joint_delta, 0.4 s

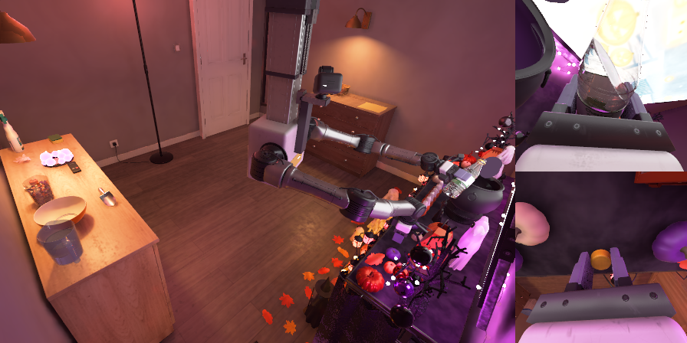R joints 85 3 -107 57 -85 73 -116, 620 9 30, 0 -1 -100, -17 -99 1, 31. L joints 68 35 -58 61 -53 16 -12, 806 250 268, 84 -55 0, -36 -56 75, 60. Torso joints 383. Base. Camera 416 -1041 896, -37 75 -55, 88 47 5

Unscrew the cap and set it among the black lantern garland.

R487495497486495490494515 L517500481478558507617496 B500500500
